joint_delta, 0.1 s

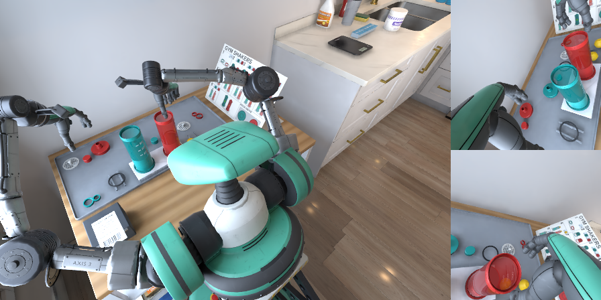R joints 155 17 -98 84 93 -105 93, 563 -41 250, 0 -1 -100, 82 -57 1, 66, tips 15 6 125, 24 87 126, 6 87 125, -10 41 66, -22 39 59. L joints 138 56 -75 82 107 -92 -5, 574 255 281, 0 -1 -100, -77 64 -1, 86, tips 16 4 124, 23 -97 125, 6 -97 125, -10 -40 66, -21 -39 59. Torso joints 83. Base. Camera -116 193 786, 53 -39 -75, -61 -79 -2

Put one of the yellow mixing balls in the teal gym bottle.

R496597514601484530450489t501514500i500494500m500494500r500500498l501500498 L500500500500500500500501t500500500i500500500m500500500r500499500l500500500 B500500500
